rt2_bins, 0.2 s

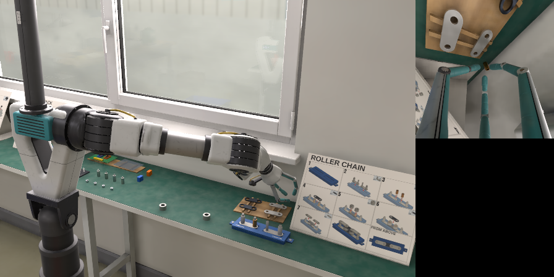R 691 -580 64, 56 -33 -76, 82 9 56, 27, tips 0 -19 199, 17 10 199, -17 10 199. Base. Camera -847 -948 893, 84 41 -35, 44 -90 1

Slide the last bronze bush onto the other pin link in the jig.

0 143 117 125 128 128 128 216 128 128 128 128 128 128 128 128 128 128 128 128
